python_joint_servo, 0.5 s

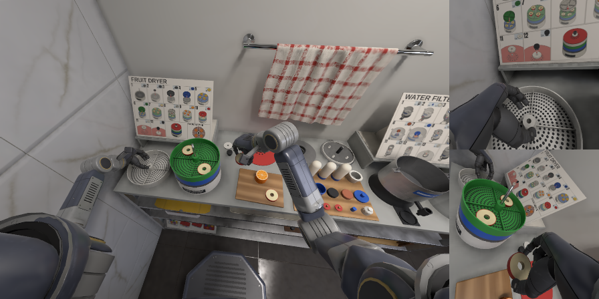R joints 12 35 -37 104 27 -92 -7, 486 -31 1006, 5 -4 -100, 72 70 1, 33, tips 15 14 125, 15 79 125, 6 44 64, -10 41 58, -22 41 52. L joints 87 44 -78 77 58 -47 15, 516 437 869, 19 -38 -91, -89 -45 0, 44, tips 15 -18 124, 24 -76 125, 6 -77 126, -10 -40 66, -21 -39 60. Torso joints 643. Base. Head 5 50. Camera 110 8 1500, 64 6 -77, 9 -100 0
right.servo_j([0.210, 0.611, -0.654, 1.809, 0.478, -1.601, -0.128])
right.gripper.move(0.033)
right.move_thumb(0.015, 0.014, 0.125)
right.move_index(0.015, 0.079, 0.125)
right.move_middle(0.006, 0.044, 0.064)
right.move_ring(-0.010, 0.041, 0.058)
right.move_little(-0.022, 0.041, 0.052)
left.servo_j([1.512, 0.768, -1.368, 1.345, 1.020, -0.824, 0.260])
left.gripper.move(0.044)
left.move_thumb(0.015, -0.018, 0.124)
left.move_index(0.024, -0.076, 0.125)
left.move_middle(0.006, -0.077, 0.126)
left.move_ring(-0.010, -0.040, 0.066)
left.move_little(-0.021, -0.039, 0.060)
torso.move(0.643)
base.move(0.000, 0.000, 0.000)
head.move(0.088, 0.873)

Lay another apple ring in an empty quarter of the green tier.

right.servo_j([-0.089, 0.836, -0.653, 1.465, 0.434, -1.455, 0.052])
right.gripper.move(0.017)
right.move_thumb(0.015, 0.022, 0.123)
right.move_index(0.015, 0.073, 0.124)
right.move_middle(0.006, 0.044, 0.065)
right.move_little(-0.021, 0.041, 0.052)
left.servo_j([1.513, 0.768, -1.368, 1.347, 1.021, -0.824, 0.259])
left.move_thumb(0.015, -0.017, 0.124)
left.move_index(0.023, -0.077, 0.125)
left.move_middle(0.006, -0.076, 0.125)
left.move_little(-0.021, -0.039, 0.059)
head.move(0.090, 0.870)
